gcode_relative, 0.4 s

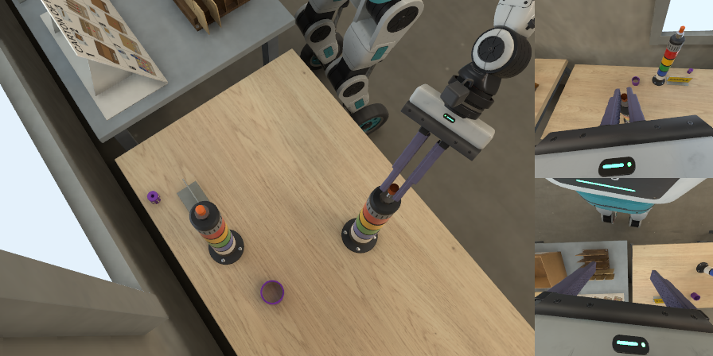R 300 53 483, 0 0 -100, 0 100 0, 128. L 370 690 397, 65 29 -70, 41 -91 0, 15. Base. Camera 632 824 1132, -10 -31 -94, -91 41 -4

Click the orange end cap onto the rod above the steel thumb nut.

T2 G91 G1 X0.7 Y-0.4 Z-17.0 A0.0 B0.0 C0.0 S6.6
